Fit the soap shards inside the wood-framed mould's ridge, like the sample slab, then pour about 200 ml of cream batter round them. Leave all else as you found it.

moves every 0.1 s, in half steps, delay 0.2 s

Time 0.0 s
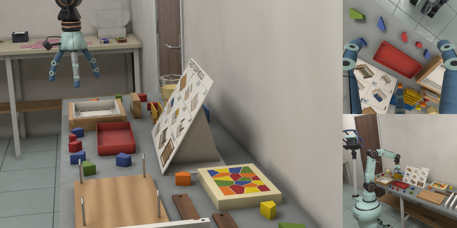C515 R420587682500600500478500598142t500418647i571541647m429541647e337501687

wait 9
R501500498t500501500i499500500m501500500
R498500487t500512500i490494500m510494500
R498498470500502500500
R498496446500506500500t500511499i491495499m509495499
R495496424500508500500t500507499i491495499m509495499
R495496402500510500500t500506500i490495500m510495500
R494496392500514500500t500505500i490494500m510494500
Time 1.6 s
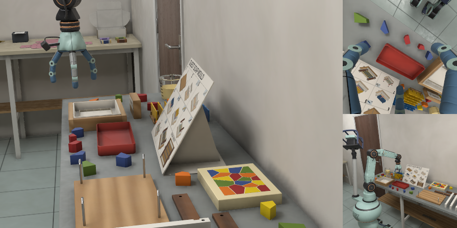C515 R420586673501600500481500598122t500431647i560535647m440535647e338501686

R494496385499516502500t500505500i489494500m511494500
R494496385497516501500t500507500i490494500m510494500
R494494385498518499500t500508500i490494500m510494500
R493494383498518499500t500509500i490494497m510494497
R494496387497518501500t500509500i490494493m510494493
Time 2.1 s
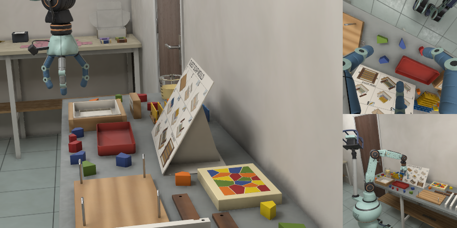C515 R419585643500600501495499600093t500440647i545526647m455526647e344503679

R494496387497518501500t500509500i493496494m507496494
R496496388498516499500t500508500i495497495m505497495
R494496387498514499500t500512493i498499497
R496498399499512502500t500507497i497498499m503498499
R496498416499508502500t500509499i489494495m511494495
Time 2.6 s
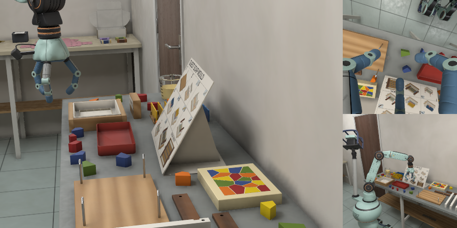C515 R417583612500600501511499599065t500454646i532519640m468519640e353508665

R498498440498506499500t500502497i501500500m500500499
R497498461t500506497i496497499m504498499
R497498484t500511494i492495496m508495496
R499500496t500499498i504502501m496502501
Rt500496499
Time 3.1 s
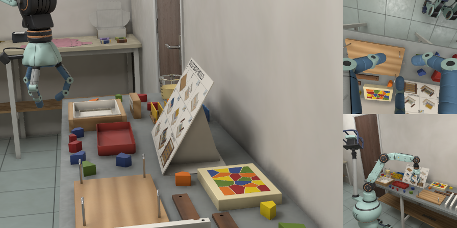C515 R416582594500600501517500599050t500465640i528516638m473516637e357513656

hold
R500498500
R502490501t500500499e500490500
R502474501e500474500
R502460501e500460500
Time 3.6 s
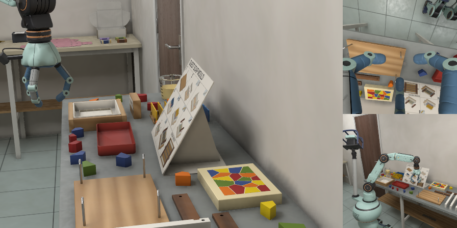C515 R416582594500600500517500599057t500463639i532518639m469518638e357512656

R502448501t500499500e498454499
R502446501e498452499
R502454501e500450500
R502458501e500448500
R502460501501500498500e500446500
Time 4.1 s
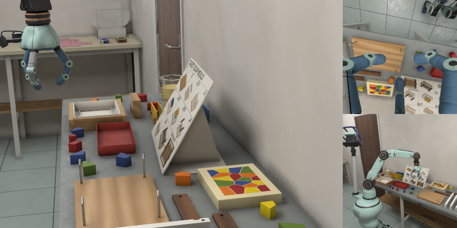C515 R417569594500600500517500599057t500463638i532518639m469518638e357500656

R500468500500500500500e501448498
R496480499e501454498
R498496499
hold
hold
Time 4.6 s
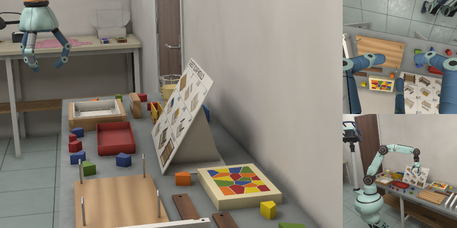C515 R417561594500600500517500599057t500463638i532518639m469518638e357488655

R494494498500500500500
hold
R504500501
B501498500
B501496500
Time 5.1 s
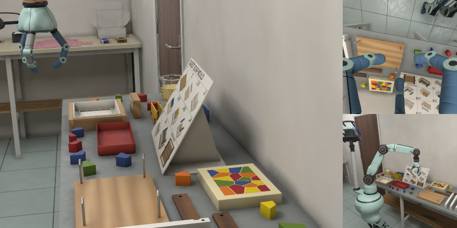C515 R416561594500600500517500599057t500463638i532518639m469518638e357489655

B502493500
B503490500
B504487500
B505485500
B506483500
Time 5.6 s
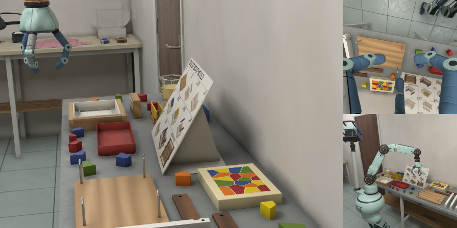C515 R418561592500600500517500599057t500463638i532518639m469518638e358489653

B506480501
B507477501
B507475500
B508474500
B509471500
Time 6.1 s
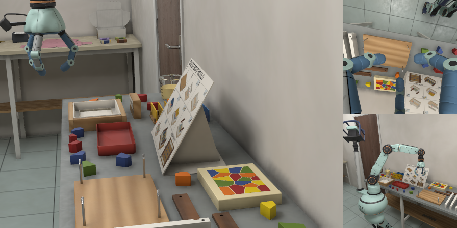C515 R424561581500600500517500599057t500463638i532518639m469518638e365489641

B509469500
B510468500
B511466501
B511465501
B511464501
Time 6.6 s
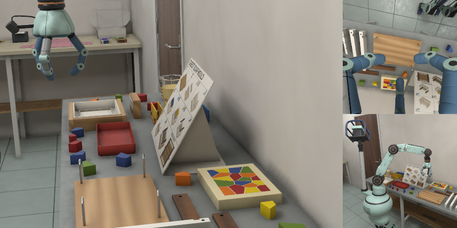C515 R432561566500600500517500599057t500463638i532518639m469518638e374489626

B511463500
B512461500
B512462500
B512462501
B512460501
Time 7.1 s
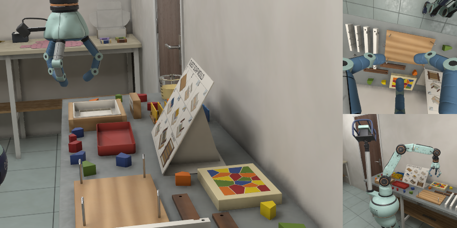C515 R443561548500600500517500599057t500463638i532518639m469518638e385489607

B512460500
B512461500
B512461501
B512461501
B512462500
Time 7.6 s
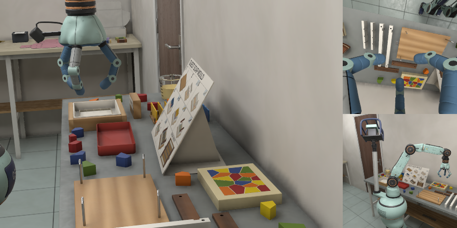C515 R455561528500600500517500599057t500463638i532518639m469518638e396489587

B511463500
B511463500
B510465501
B510467501
B510468500
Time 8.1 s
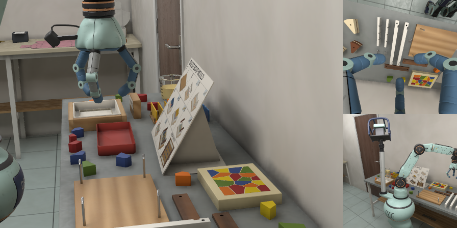C515 R465561511500600500516500599057t500463638i532518639m469518638e405489572

B510470500
B509472500
B508473501
B507475501
B507478500
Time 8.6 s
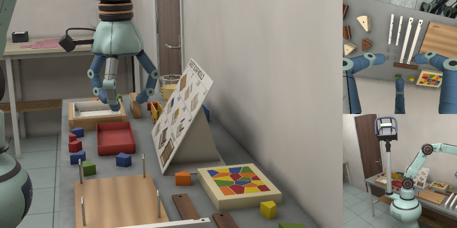C515 R475561495500600500516500599057t500463638i532518639m469518638e416489554

B506480500
B505483500
B505485500
B504488500
B503490500
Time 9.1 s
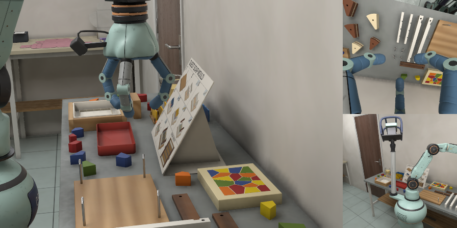C515 R481561485500600500516500599057t500463638i532518639m469518638e421489545

B502493500
B501496500
hold
hold
hold
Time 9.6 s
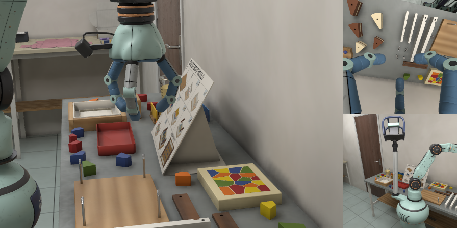C515 R483561481500600500516500599057t500463638i532518639m469518638e423489542

hold
hold
R511510506500498500500t500505496i496498494m504498494
R524522515500494500500t500506494
R546538525500490500500t500505495i496498495m504498495
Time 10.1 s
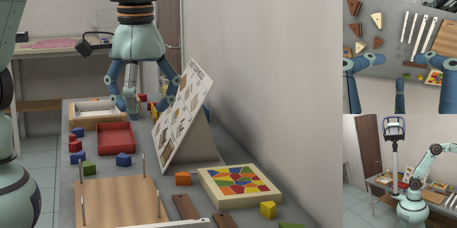C515 R483562482500600500516500599056t500464637i531518638m469518637e423489542

R562554533500484500500
R578566543499478497500i499499500
R585572548499472497500
R586574550501468498500t500500502i495498498m505497498
R587574548501466498500t500499501i499500499m501500500
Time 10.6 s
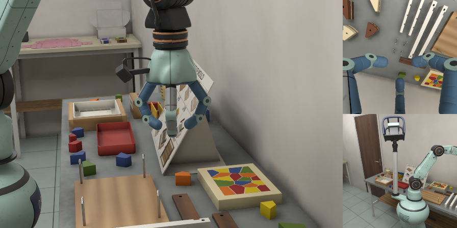C515 R501577491500600500498500600047t500468632i527515633m473516632e434495542

R587576548499464497500t500502500i496498498m503498499
R587576548499462496500t500501499i502501501m498501501
R587572548499462496500
R585572548499462497500
R587576548499462497500
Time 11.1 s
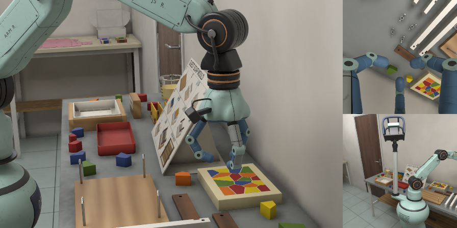C515 R525597505501600500464501593044t500469633i525515632m475515632e451509542

R587574548499466496500
R587574548499468496500
R587576546499470497500
R579572541499474497500
R566566534499480497500
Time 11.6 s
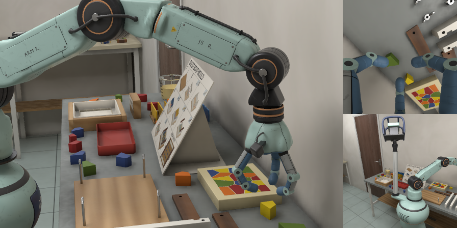C515 R549618518502600499436502577045t500469633i526515633m474515632e468535545

R543552522499488497500
R522536510499494497500
R508516503
R502506501
hold
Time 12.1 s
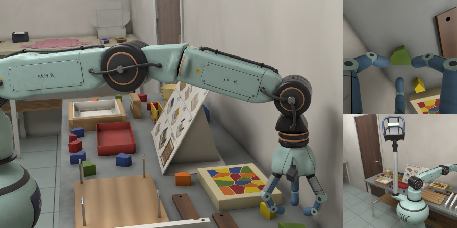C515 R559630524504600498428504569045t500469633i526515633m474515632e474555547

hold
R500504500
R500510500
R500518500500502500500
R499522502
R501518503
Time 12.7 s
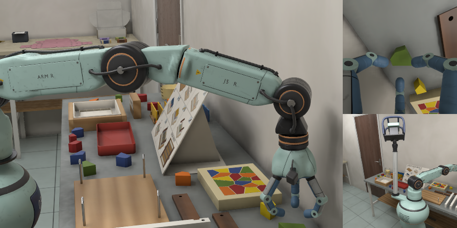C515 R560631524504600498428504570045t500469633i526515633m474515632e474556547

R502512501501502498500
R500514500
R498518499500500500500
R500518500
R502516501
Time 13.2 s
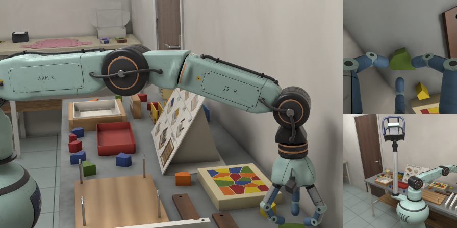C515 R560636524505600499430504571045t500469633i526515633m474515632e475558547

R500514500
R500508500
hold
Rt500503500i496497500m504498500
hold
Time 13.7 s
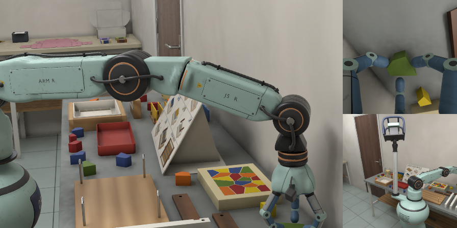C515 R560640524504600499429504571045t500469633i526515633m474515632e475560547

Rt500505500i496497500m504497500
Rt500505500i495498500m504497500
Rt500505500i495498500m504497500
Rt500504500i495498500m504498500
Rt500500499i498499499m502499499
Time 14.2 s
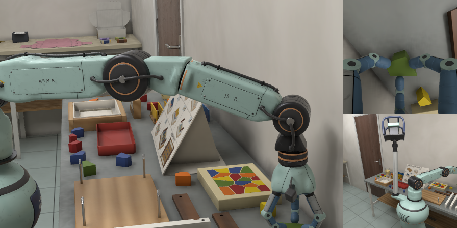C515 R560640524504600499429504571034t500475633i522512633m478512633e475560547

Rt500502497i495497496m505497496
Rt500503497m506497496
hold
hold
R500498500
R500494500
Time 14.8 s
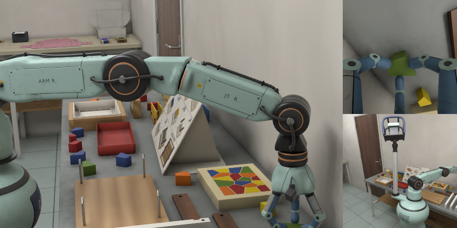C515 R560640524504600499429504571034t500474633i521512633m478512633e475560547

R501486498
R500478500
R500470500
R500468500
R500468500
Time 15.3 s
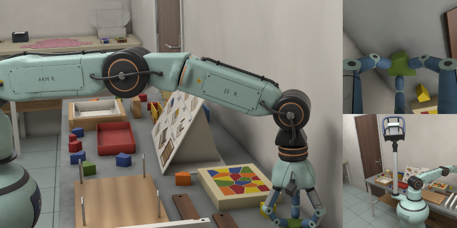C515 R560635524505600499429504571034t500474633i521512633m478512633e475557547

R500472500
R498484499
hold
hold
hold
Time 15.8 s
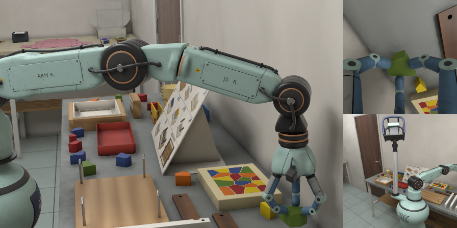C515 R560630524504600499429504571034t500474633i521512633m478512633e474554547

R500484500
R499466504
R494442511
R488424521
R475418540
R461426560
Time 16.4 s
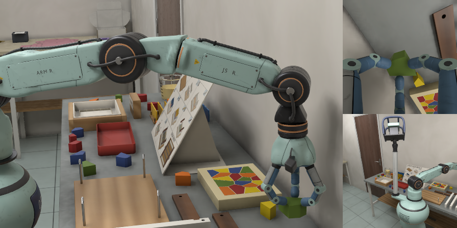C515 R559620526505600499429504571034t500474633i521512633m478512633e472544549

R448440579501502503500
R440458591
R435478598
R434490600
R434496600
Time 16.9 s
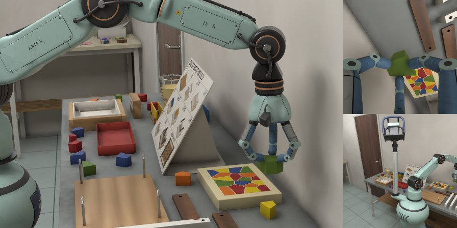C515 R546605545504600499430504571034t500474633i521512633m478512633e460515561

R434498600501502503500
R434498602
R434498600
R434500600
R434500600
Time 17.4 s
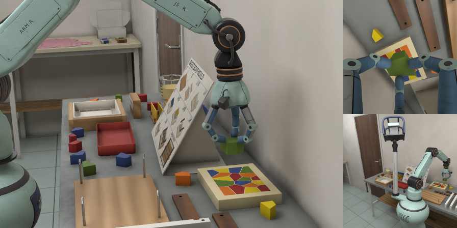C515 R527604573504600499431504572034t500474633i521512633m478512633e448500574

R435498598501502503500
R434498600
R436498600
R434500600
R435500598501502503500
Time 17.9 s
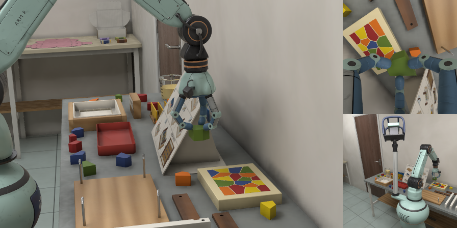C515 R509604600503600499431503573034t500474633i521512633m478512633e437493585

R435498598
R434500600
R437500598
R434500600501502503500
R434498602
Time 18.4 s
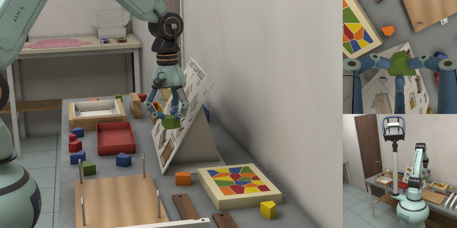C515 R491604627503600499432503573034t500474633i521512633m478512633e429490594

R435500598
R434500600
R434500602502502501500
R436500600
R434500602
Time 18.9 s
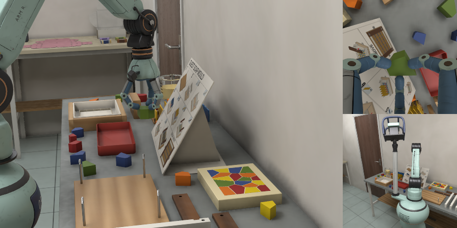C515 R473604654502600499433502574034t500474633i521512633m478512633e423491606

R435500598501500503500
R437500598
R437500598501502503500
R434500600
R435500598t500503499i496496498m506496496
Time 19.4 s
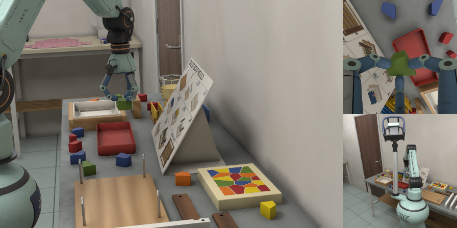C515 R454604682501600499434502575034t500474633i521512633m478512633e418497620

R435500598
R434502600
R434504602502502501500
R434508600
R436518596t500503499i495499498m503499500
